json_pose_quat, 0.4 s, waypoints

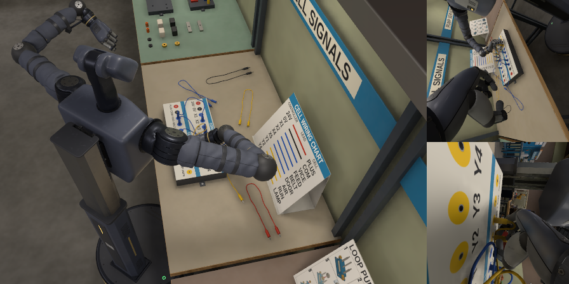R 289 -96 59, 8 79 -61, -98 17 9, 0, tips 14 37 105, 18 57 109, 7 45 63, -10 43 56, -22 42 51. L 457 401 291, 47 -31 -82, 51 86 -3, 13, tips 18 -28 107, 17 -67 108, 6 -43 75, -10 -40 66, -22 -39 60. Base. Camera -479 -737 1385, 52 33 -79, 54 -84 1
{"right": {"position": [0.289, -0.096, 0.059], "rotation": [0.309, -0.565, 0.698, 0.312], "gripper": 0.000, "thumb": [0.014, 0.037, 0.105], "index": [0.018, 0.057, 0.109], "middle": [0.007, 0.045, 0.063], "ring": [-0.010, 0.043, 0.056], "little": [-0.022, 0.042, 0.051]}, "left": {"position": [0.457, 0.401, 0.291], "rotation": [0.281, 0.246, 0.923, -0.093], "gripper": 0.013, "thumb": [0.018, -0.028, 0.107], "index": [0.017, -0.067, 0.108], "middle": [0.006, -0.043, 0.075], "ring": [-0.010, -0.040, 0.066], "little": [-0.022, -0.039, 0.060]}, "base": [0.000, 0.000, 0.000]}

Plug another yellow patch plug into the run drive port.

{"right": {"position": [0.290, -0.098, 0.051], "rotation": [0.338, -0.571, 0.687, 0.297], "thumb": [0.021, 0.058, 0.092], "index": [0.023, 0.035, 0.093], "middle": [0.007, 0.045, 0.062], "ring": [-0.011, 0.043, 0.055]}, "left": {"position": [0.458, 0.401, 0.291], "rotation": [0.281, 0.252, 0.921, -0.094], "thumb": [0.017, -0.028, 0.107], "little": [-0.021, -0.040, 0.059]}, "base": [0.000, 0.000, 0.001]}
